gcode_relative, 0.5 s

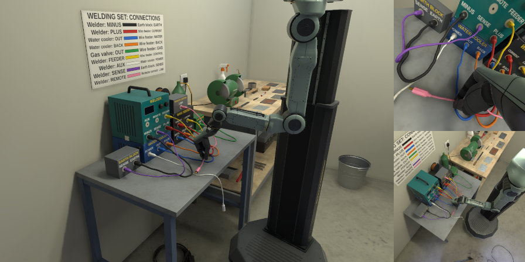R 280 -350 837, -2 20 -98, 9 -97 -21, 0, tips 20 49 149, 23 61 150, 9 54 76, -13 51 68. Base. Camera 1244 469 1480, -69 -63 -37, -67 74 0

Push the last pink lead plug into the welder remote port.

G91 G1 X0.0 Y0.0 Z0.0 A0.0 B0.0 C0.0 S14.9
M100 (thumb) -3.8 -44.5 13.4
M100 (index) -8.3 46.3 14.7
M100 (middle) -1.0 -0.4 11.6
M100 (ring) 0.1 -1.4 10.3
